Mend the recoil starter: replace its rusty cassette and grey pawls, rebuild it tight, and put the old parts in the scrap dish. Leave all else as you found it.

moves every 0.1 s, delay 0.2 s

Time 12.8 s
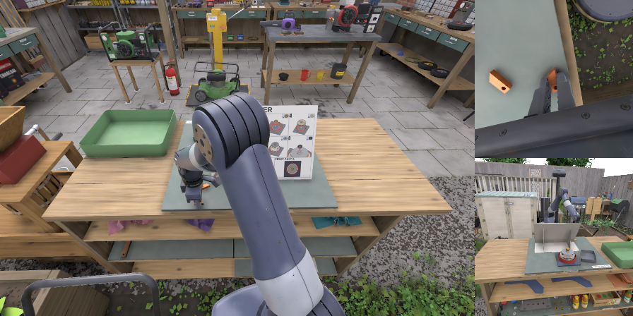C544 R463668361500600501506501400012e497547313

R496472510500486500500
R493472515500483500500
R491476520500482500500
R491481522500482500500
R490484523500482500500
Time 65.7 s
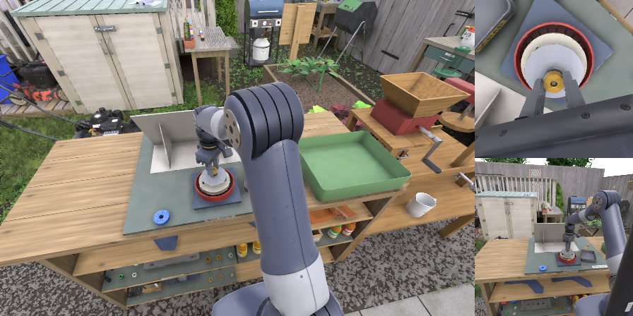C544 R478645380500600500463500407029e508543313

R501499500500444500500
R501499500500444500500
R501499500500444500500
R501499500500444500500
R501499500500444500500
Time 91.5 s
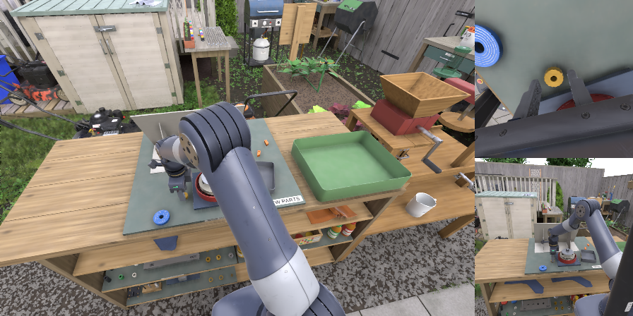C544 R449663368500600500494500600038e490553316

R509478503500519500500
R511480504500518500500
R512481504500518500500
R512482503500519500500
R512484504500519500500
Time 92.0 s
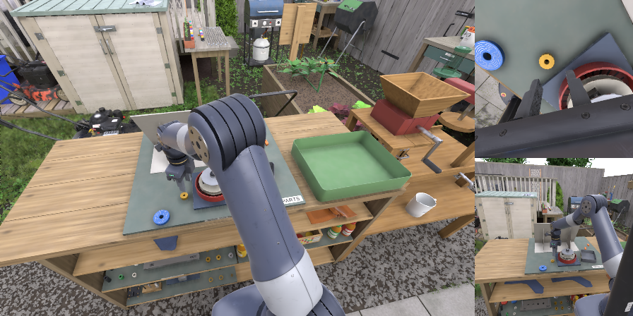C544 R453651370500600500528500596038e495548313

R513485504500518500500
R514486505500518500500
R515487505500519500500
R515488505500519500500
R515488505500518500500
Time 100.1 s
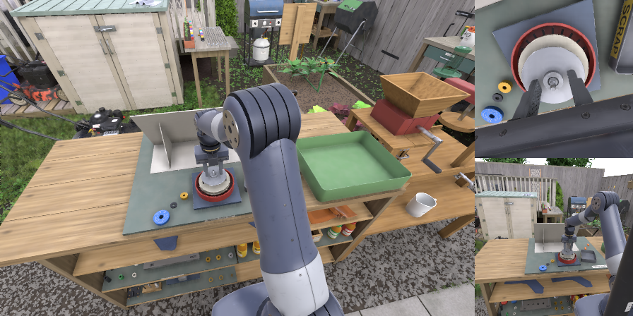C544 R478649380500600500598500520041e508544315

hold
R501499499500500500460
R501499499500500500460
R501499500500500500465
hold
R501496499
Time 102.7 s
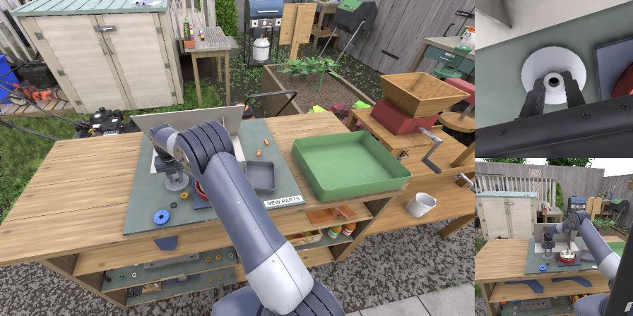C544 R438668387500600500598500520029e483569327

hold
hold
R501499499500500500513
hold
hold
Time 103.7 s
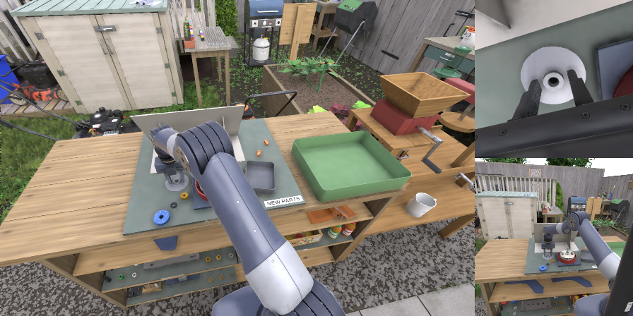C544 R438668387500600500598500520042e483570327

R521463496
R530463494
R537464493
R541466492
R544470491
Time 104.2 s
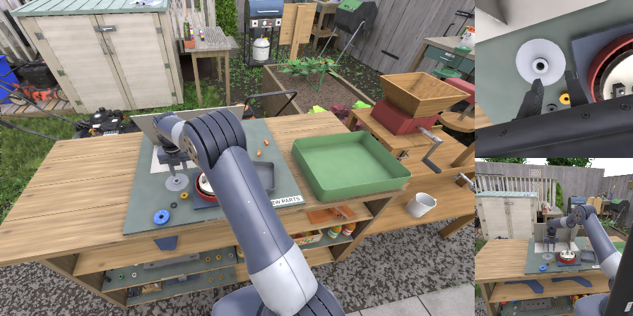C544 R446653386499600500598501520034e491558323

R546475491500500499500
R545483491
R541492492
R531504494
R519517496
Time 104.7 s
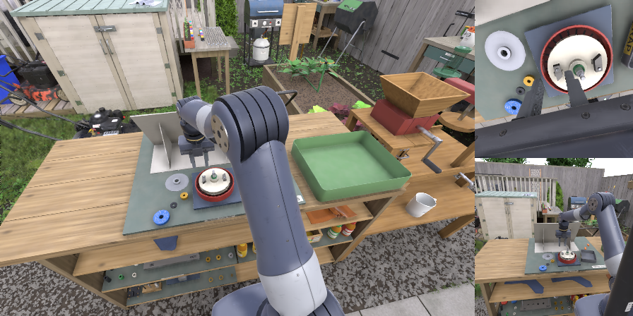C544 R468639382500600500598500520034e505544313

R509525498
R504527499
R501522500
R501515499
R500508499
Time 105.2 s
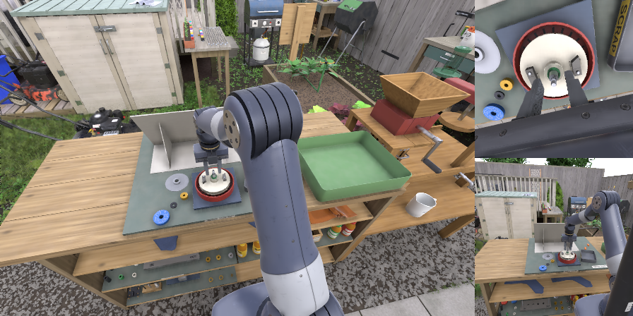C544 R478647380500600500598500520034e508544314

hold
hold
hold
R501499499500500500466
hold
hold
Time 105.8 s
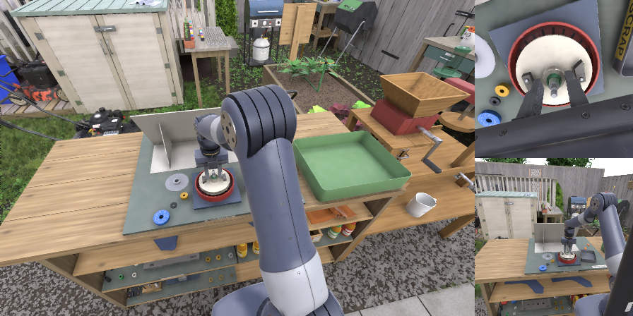C544 R477652380500600500598500520034e507545316

hold
hold
hold
R501496500
R501491500
R501482499
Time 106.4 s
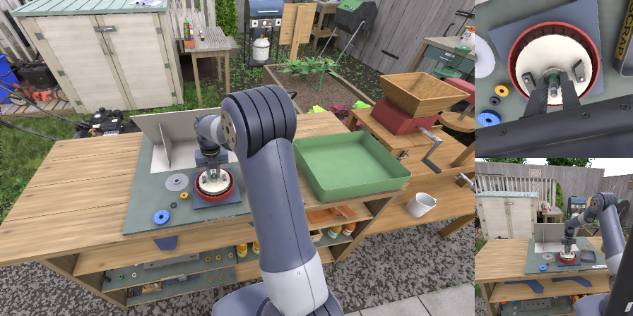C544 R477652380500600500598500520021e507545316

R501474499
R499473495
R494481487
R488492477
R482504466
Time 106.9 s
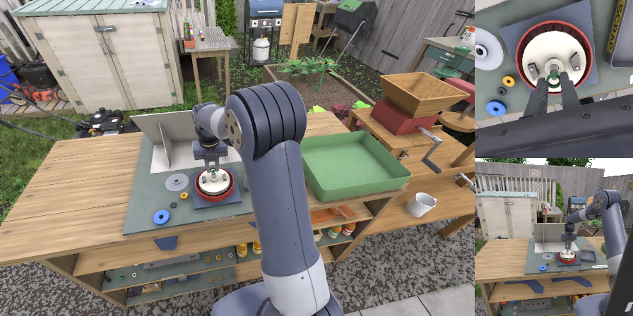C544 R477641379500600500598500520021e509542312

R478514460500500501500
R477520459
R479525461
R480530464
R483533470
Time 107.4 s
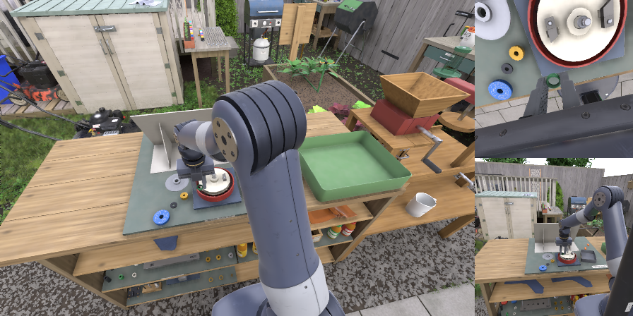C544 R466647360500600500598500520021e506538304

R488534478
R493531485
R497525492
R499517497
R500511499
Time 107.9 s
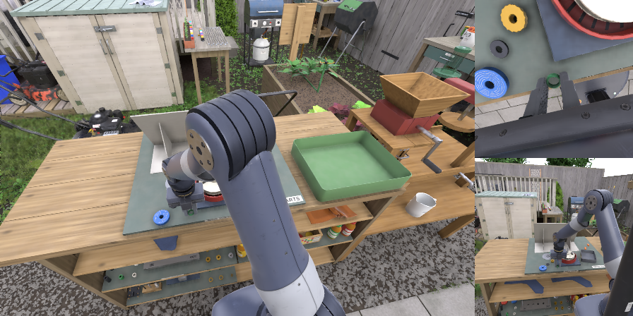C544 R459664347500600500598500520021e497542304

R501506500
hold
hold
R501499500500500500513
hold
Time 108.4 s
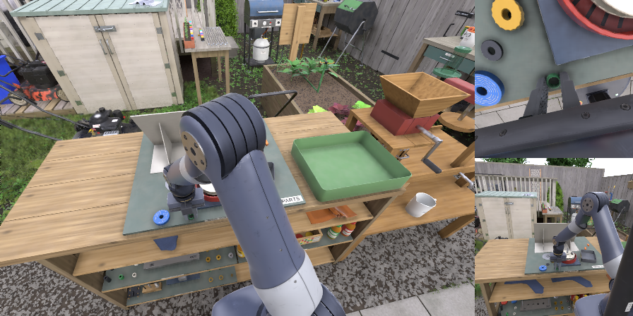C544 R458669347500600500598500520021e495544307

hold
hold
R501499499
R501494499
R503488499500500500486
R513482499
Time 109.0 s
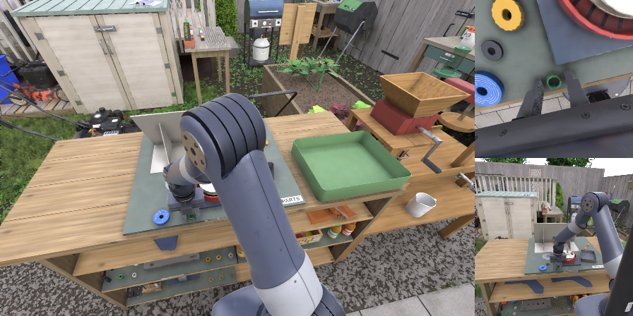C544 R458669347500600500598500520034e495544307

R525478499500501500500
R536476501
R543476506500502500500
R545477514
R542479522500502500500
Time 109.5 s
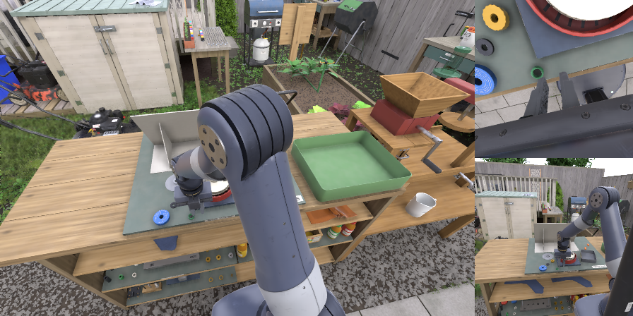C544 R468659347500600500598500520020e503538301

R534481532
R526483540500502499500
R516488546500502499500
R506494547
R499500542501501500500
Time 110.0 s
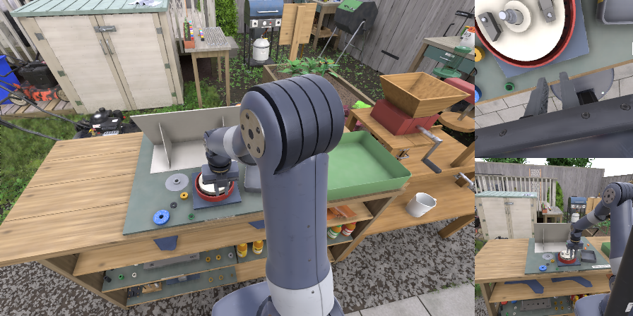C544 R487648361499600500599501516020e515535302

R496505533
R496511519500501500500
R498516508
R500515502
R501510499501500500500
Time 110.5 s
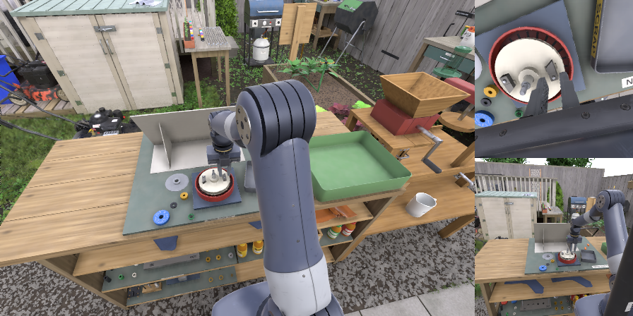C544 R488649380500600499599501514020e512543315

hold
R500501499
hold
hold
hold
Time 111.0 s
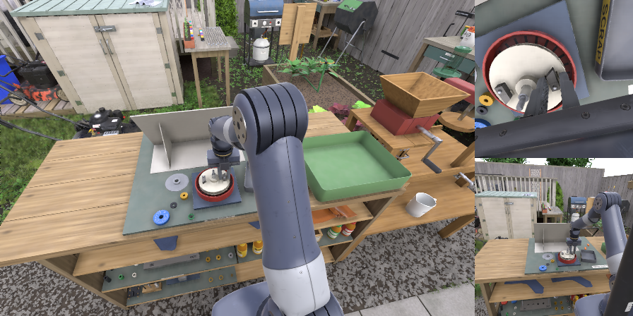C544 R487655381500600500599500514020e511545317

hold
R501499499500500500480
hold
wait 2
R501496500
R501491500
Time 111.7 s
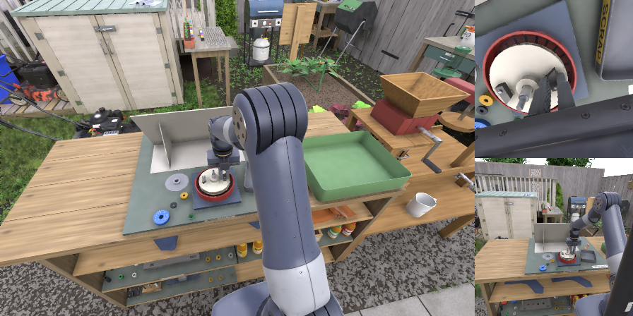C544 R487654381500600500599500514012e511545317

R502484500500501500500
R505478501
R514479506500502500500
R528484513500504500500
R539492518500506500500
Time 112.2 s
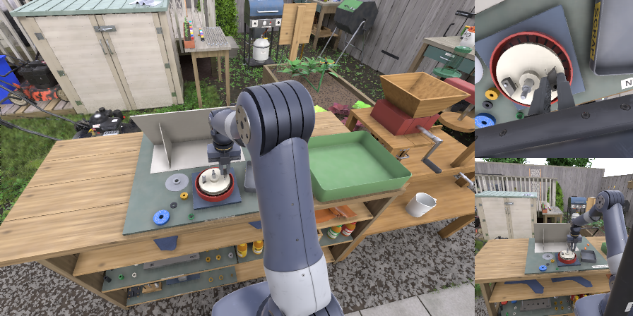C544 R489647382500600500599500513012e513543315

R545499521500507500500
R546505522500507500500
R546509522500507499500
R544511521501507499500
R540514519501506500500
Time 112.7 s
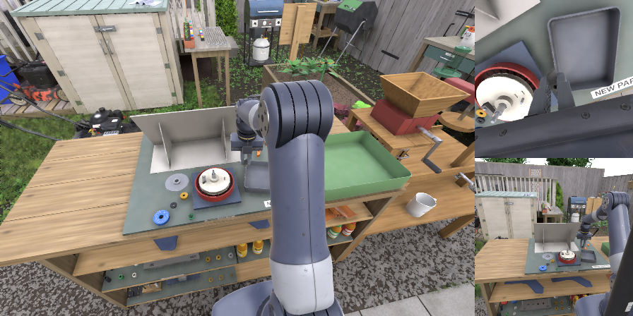C544 R510646392499600500600501501012e521544319

R533516515500505500500
R525516512500504500500
R516514508
R508511503501501499500
R503506500500501499500
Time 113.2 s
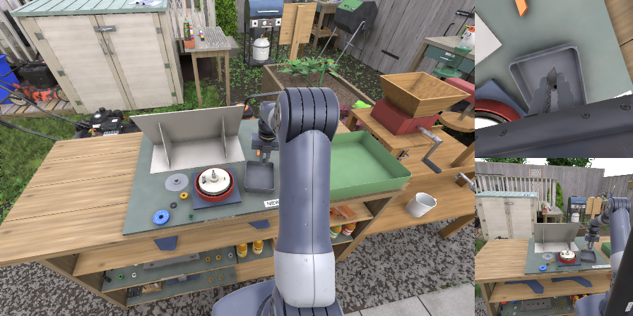C544 R528654401499600500600501491012e529551328

R501502499500501500500
hold
R500499499
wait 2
R500499499
R499499499
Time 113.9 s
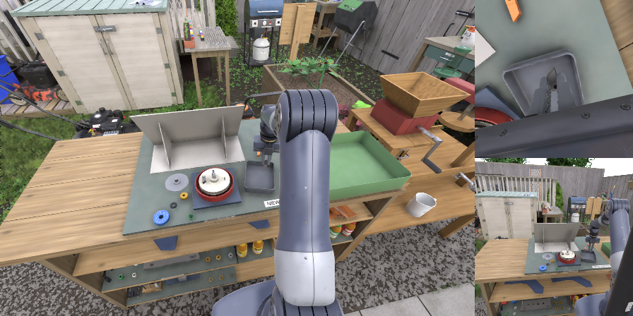C544 R529657402500600500600500490012e530553330

hold
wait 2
R501506498
R502513497
R502519497
R501522498
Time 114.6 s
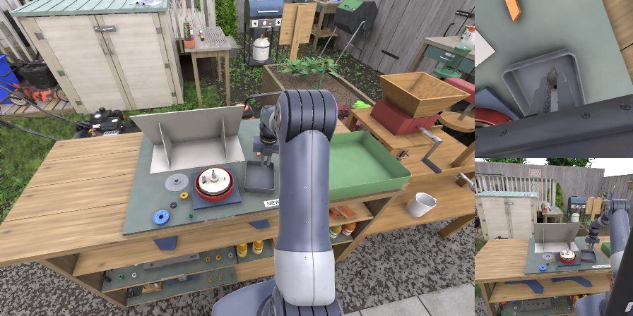C544 R529658401500600500600500490012e529553330

R500518498
R500510499
R500504499
hold
hold
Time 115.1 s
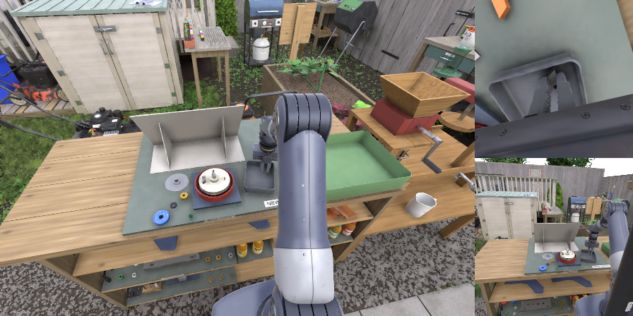C544 R529667401500600500600500490012e530556334

R501499499500500500510
hold
hold
hold
R500498499
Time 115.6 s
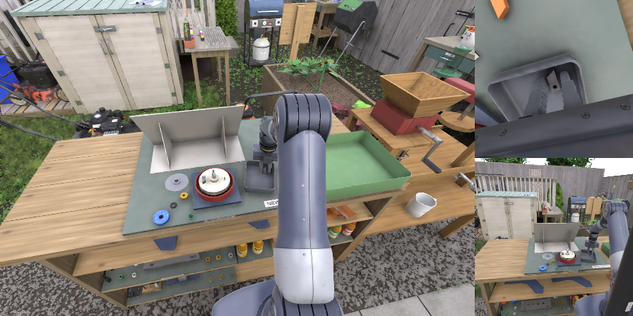C544 R529667401500600500600500490022e530556334

R500493499
R500486499
R498475499
R495466497500499500497
R486459494500498500500
R476456490500497500500
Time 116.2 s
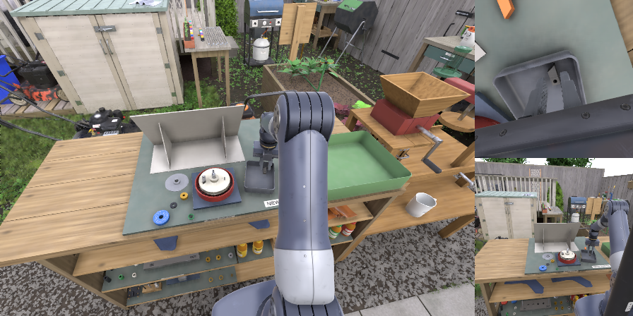C544 R529661401500600500600500490022e529554331

R468456487500497500500
R465459485500496500500
R463463485500496500500
R460465484500496501500
R458468483500496501500
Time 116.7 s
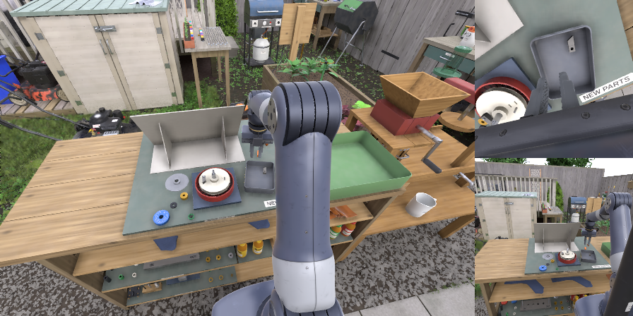C544 R516639396500600500600500496019e524544319

R456472483500496500500
R453478482500496500500
R451485481499496501500
R453498482499496501500
R456512483500496500500
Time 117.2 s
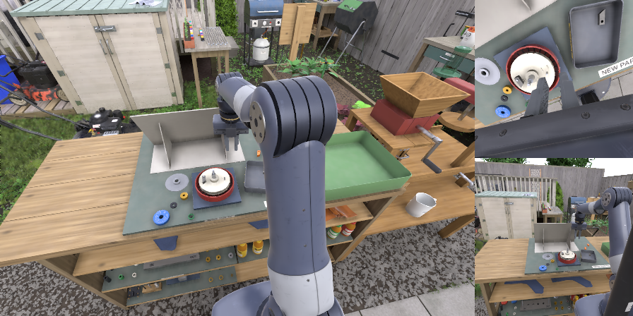C544 R492623387500600501600500503019e516539310

R464529486500496500500
R473541490500497501500
R484547494500497501500
R492547496500497500500
R497540498
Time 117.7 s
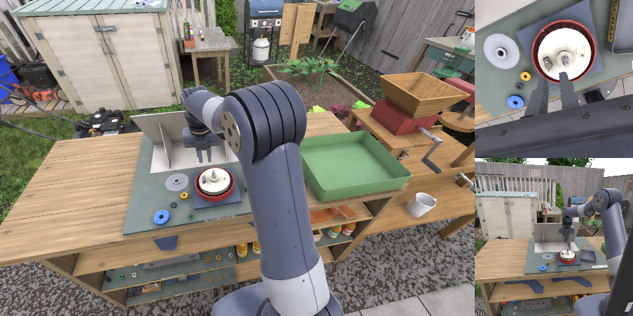C544 R470633380500600500599500510019e507541310

R499532499500499501500
R501521499
R501512499
R501505500
hold
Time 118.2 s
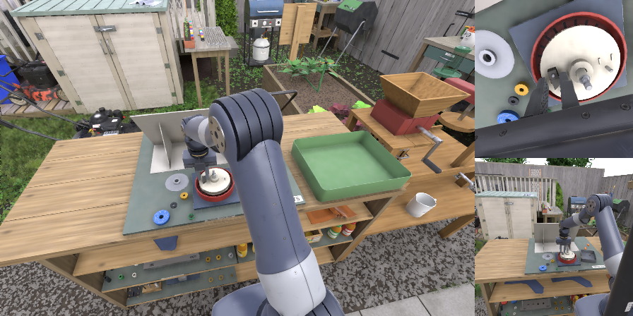C544 R468653378500600500599500513019e502547317

hold
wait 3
R502499499
hold
hold
hold
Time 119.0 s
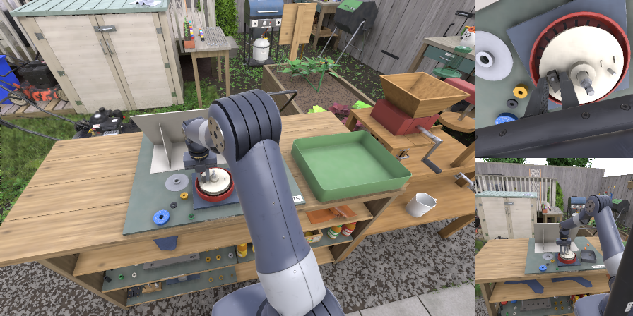C544 R468655379500600500599500513019e502548317

R501499500500500500481
hold
hold
hold
R501496499
R501490499
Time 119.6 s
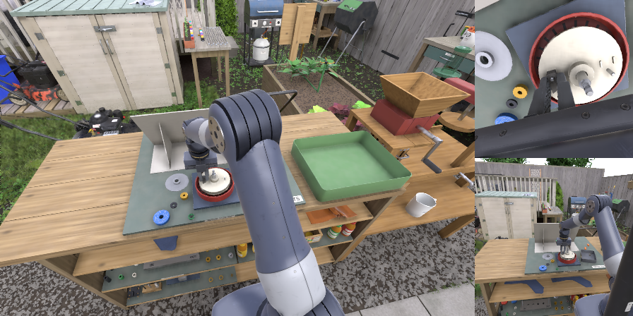C544 R468654379500600500599500513012e502548317

R501479499
R502467499500501500500
R505456501500502500500
R510451503500503500500
R518452507500503500500
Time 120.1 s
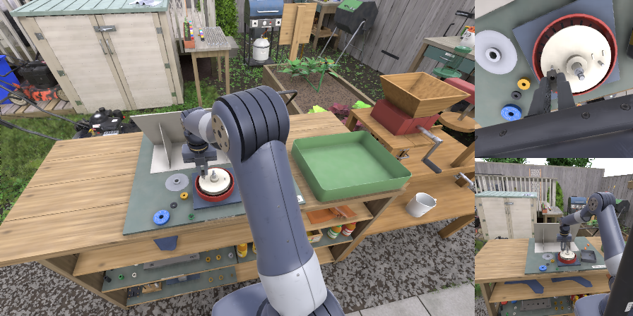C544 R468644379500600500599500512012e504545314

R526457511500503500500
R535467515500504500500
R543479519500504500500
R547494521500504499500
R547507521500505499500
